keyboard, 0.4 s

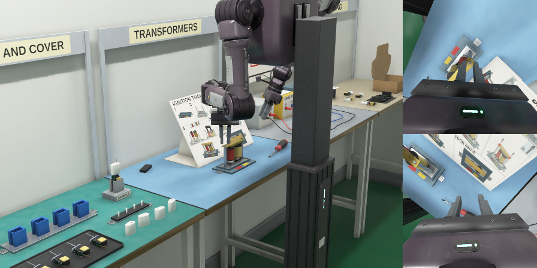R 265 616 2300, -40 92 -4, -10 0 99, 40. L 86 650 2038, 0 100 1, -100 0 6, 15. Base. Camera 774, 0 29 96, 100 1 0

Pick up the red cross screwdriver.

R> d19 f15 w4 k1 e24 l4 z12 L> d19 r21 s11 i11 q17 j1
